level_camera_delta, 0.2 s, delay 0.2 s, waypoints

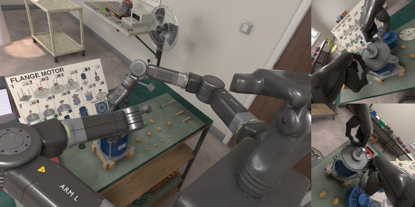R -59 621 660, 1 100 1, -71 1 -70, 1, tips 18 35 106, 18 58 108, 6 43 67, -10 40 59, -21 39 54. L -70 621 516, 0 100 -1, 76 -1 -65, 1, tips 17 -34 107, 23 -56 108, 6 -44 67, -10 -40 60, -21 -40 54. Base. Camera 1664, 11 62 77, 99 -17 0

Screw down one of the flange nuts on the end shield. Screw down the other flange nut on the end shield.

R502500502499580501501t501511495i502489494m500500497r500501498l500501498 L499500502502581500499t502489494i498509494m500500496r500499497l500499497 B500500500
